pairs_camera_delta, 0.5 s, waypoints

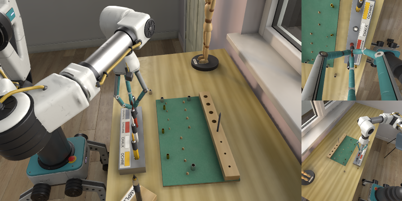R -63 13 805, 8 76 65, -96 -13 27, 5, tips 0 -8 199, 9 5 199, -8 5 199. Base. Camera 1411, -8 -76 -65

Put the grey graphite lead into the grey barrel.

position x=+73 y=-33 z=-43 rotation rx=+1.5 ry=+12.5 rz=+10.8 grip=+20 thumb thumb_x=+0 thumb_y=-11 thumb_z=+0 index index_x=+7 index_y=+4 index_z=+0 middle middle_x=-9 middle_y=+5 middle_z=+0 | base forward=+0 left=+0 turn_left=+0.0
